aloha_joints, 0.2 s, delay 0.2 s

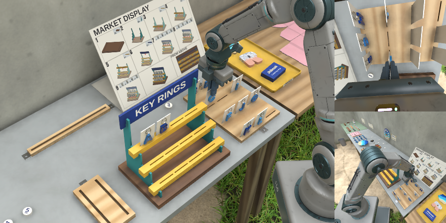R joints 71 29 18 109 -13 40 -85, 330 -408 893, 3 -5 -100, -64 77 -6, 3. Torso joints 479. Base. Camera 516 672 1895, -2 -70 -71, -100 3 0
[1.236, 0.505, 0.314, 1.908, -0.233, 0.706, -1.481, 0.03, 0.479, 0.000, 0.000, 0.000]

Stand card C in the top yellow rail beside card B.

[1.290, 0.327, 0.374, 1.904, -0.122, 0.850, -1.552, 0.00, 0.479, 0.000, 0.000, 0.000]
